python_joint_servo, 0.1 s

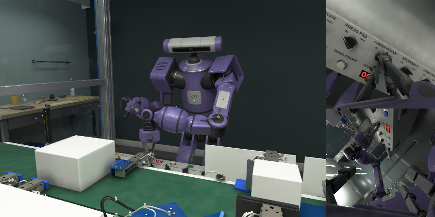R joints -23 14 53 130 -53 97 71, 188 -281 1002, 44 88 -20, -81 29 -51, 128. L joints 76 19 -61 97 -126 100 126, 442 -128 822, 0 0 -100, 67 -74 0, 9. Torso joints 456. Camera 1497 409 1299, -90 -39 -17, -40 92 -1
right.servo_j([-0.403, 0.253, 0.920, 2.263, -0.924, 1.690, 1.238])
right.gripper.move(0.128)
left.servo_j([1.324, 0.335, -1.070, 1.700, -2.204, 1.750, 2.206])
left.gripper.move(0.009)
torso.move(0.456)

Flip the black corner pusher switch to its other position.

right.servo_j([-0.404, 0.252, 0.920, 2.264, -0.924, 1.690, 1.237])
left.servo_j([1.319, 0.332, -1.058, 1.706, -2.210, 1.764, 2.260])
left.gripper.move(0.040)
